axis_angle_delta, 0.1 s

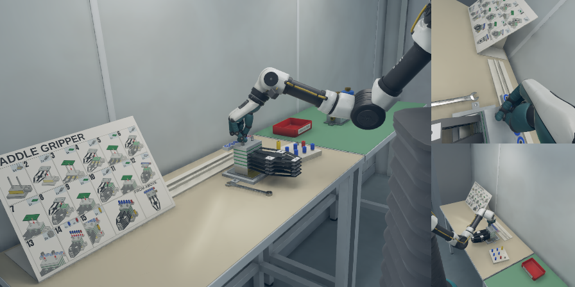R 549 -339 981, 1 0 -100, 95 32 1, 0, tips 10 55 116, 20 36 116, 6 45 70, -10 40 64, -21 39 58. Base. Camera 383 853 1394, 20 -92 -33, -98 -19 -7

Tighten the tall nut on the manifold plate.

position: -0.1 0.0 0.1; rotation: -0.46 -0.88 -0.10 0.1; gripper: 1.5; thumb: 0.1 -2.8 0.7; index: -0.3 3.3 0.9; middle: 0.0 -0.2 0.4; ring: 0.0 0.0 0.2; little: 0.0 0.0 0.2
base: 0.0 0.0 0.0
